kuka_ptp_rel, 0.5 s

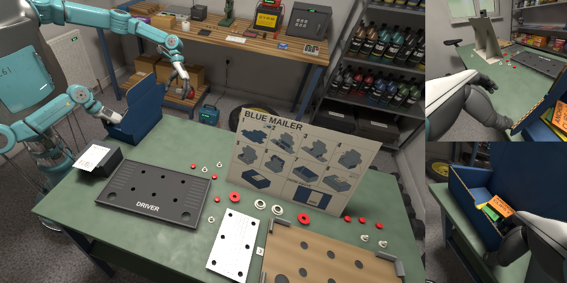R joints 37 0 -65 93 9 -83 54, 395 89 841, -16 5 -99, 95 27 -14, 44, tips 15 17 124, 22 78 126, 4 74 125. L joints 73 49 -74 57 118 -54 -10, 591 305 961, -21 -52 -83, -97 24 9, 74, tips 15 -2 124, 21 -91 126, 4 -92 126. Torso joints 351. Base. Camera 1009 -492 1540, -19 68 -70, 95 32 6

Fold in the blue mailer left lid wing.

R: GRIP(55.0)
R: SET_index({index_x -1.0, index_y 0.0, index_z 0.4})
R: SET_middle({middle_x 0.7, middle_y 3.5, middle_z -0.4})
L: PTP_REL {A1 -6.69, A2 6.75, A3 4.69, A4 9.29, A5 6.21, A6 1.12, A7 -4.11}
L: GRIP(60.1)
L: SET_thumb({thumb_x -0.1, thumb_y -6.6, thumb_z 0.0})
L: SET_index({index_x -0.1, index_y 4.6, index_z 0.0})
L: SET_middle({middle_x 0.0, middle_y 7.5, middle_z 0.0})
